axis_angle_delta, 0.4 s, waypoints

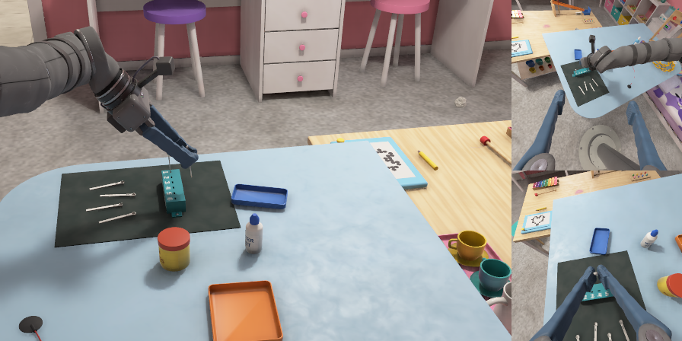R 700 -131 90, 62 -13 -77, -20 -98 1, 3. L 428 46 360, 42 -53 -73, -70 -70 11, 124. Camera 440 -1063 656, 33 79 -52, 93 -37 2

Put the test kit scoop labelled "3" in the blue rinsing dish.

right position: 10.1 -3.5 -0.7; rotation: -0.16 -0.82 -0.56 7.3; gripper: 0.0
